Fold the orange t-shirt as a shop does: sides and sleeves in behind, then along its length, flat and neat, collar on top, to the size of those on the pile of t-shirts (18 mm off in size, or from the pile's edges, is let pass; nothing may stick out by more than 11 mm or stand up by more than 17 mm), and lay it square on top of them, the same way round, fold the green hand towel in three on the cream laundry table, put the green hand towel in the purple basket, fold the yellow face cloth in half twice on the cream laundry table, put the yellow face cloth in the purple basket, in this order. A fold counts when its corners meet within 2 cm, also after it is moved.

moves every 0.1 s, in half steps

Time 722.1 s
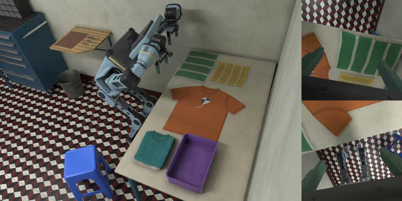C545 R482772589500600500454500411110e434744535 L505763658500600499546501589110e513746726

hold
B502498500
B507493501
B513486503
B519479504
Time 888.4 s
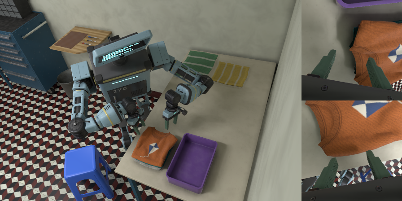C545 R443811491518598491456500410059e362764464 L488812493488598483427479434068e547786553

L501494484502534488500
L501496484502532488500e499476470
L499498484502532489500e503464471
L499500484503534491504e504464475
L497500482503534495500e498478478
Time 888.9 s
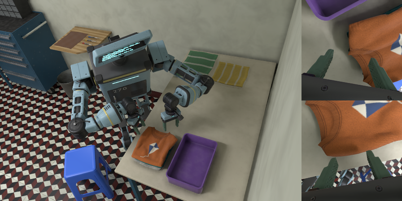C545 R443811491518598491456500410059e362764464 L488811488493599489409489461072e547779545

L497500482504534497500
L497500482502536500500
L497500482502536500503
L497502482504534499500
L497502480504534499500
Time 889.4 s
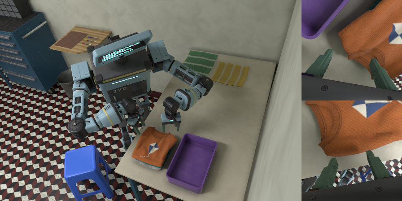C545 R443811491518598491456500410059e362764464 L488812483491599495401491493075e544777540

L497502480502536500500
L495502481502536500503
L495504481502536498500
L496504478502534498500
L496504478504532499500
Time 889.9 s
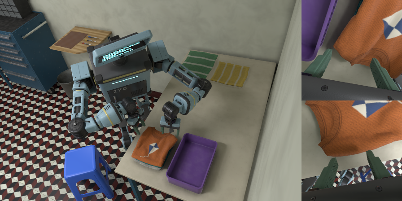C545 R442811491518598491456500410059e362764464 L487813478491600501404491525078e541776534

L497504482504528499500
L498504486502522500500
L498504490500516500500
hold
hold
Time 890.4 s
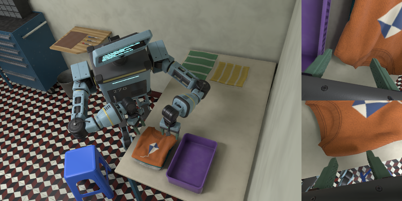C545 R443811491518598491456500410059e362764464 L486813475492600503409491540078e538775531

L500500500500500500500
hold
L500500500500500500503
L500504500
L500508500
L498514502
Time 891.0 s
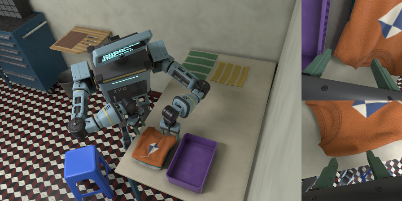C545 R443811491518598491456500410059e362764464 L486815475492600503409491540081e538775531

L498518502
L498522500
L498522500500500500503
L498522500
L498524500
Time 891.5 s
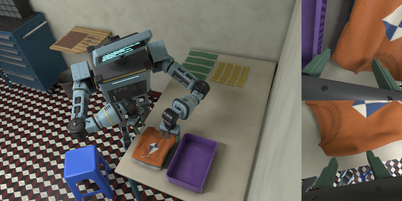C545 R443811491518598491456500410059e362764464 L486821475492600504409491540084e538778532

L498522500
L498518500
L498514500
L498510500
L500506500
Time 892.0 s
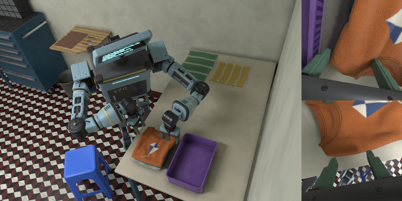C545 R443811491518598491456500410059e362764464 L485825475492600504409491540084e537780533

hold
hold
hold
L498500502500500500496
L496500503500500500491
L494500503
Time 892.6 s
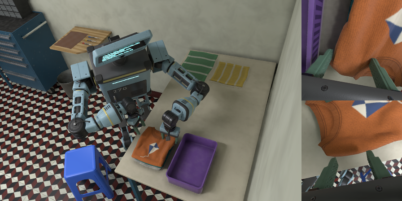C545 R443811491518598491456500410059e362764464 L485825476492600504409491540075e537780533

L494498503500500500495
L494498503
L494500501500500500495
L494500501
L494500503500500500494
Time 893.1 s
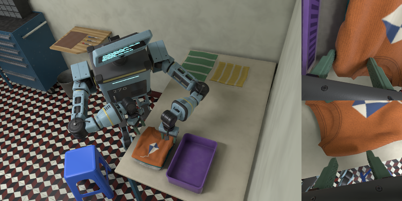C545 R443811491518598491456500410059e362764464 L484825476492600504409491540065e537780532

L494500503
L494500503500500500495
L494498503
L494498503500500500495
L494500501
